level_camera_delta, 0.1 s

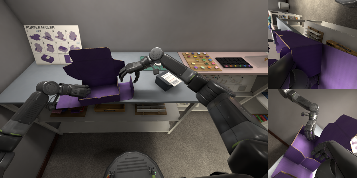R -32 449 437, -29 96 -2, -95 -30 -8, 67, tips 15 6 125, 21 88 125, 4 88 125, -13 89 122, -28 90 109. L -326 541 414, -11 71 69, -96 -27 12, 0, tips 17 -43 123, 16 -56 126, 4 -50 123, -12 -51 120, -27 -50 109. Base. Head -5 47. Camera 1341, 0 77 63, 100 -1 0

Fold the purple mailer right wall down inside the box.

R501516501498500515509t500494500i500506500m500506500r500506500l500506498 L500513498500501500500t502475487i503518493m501504498r500499500l500499500 B500500500
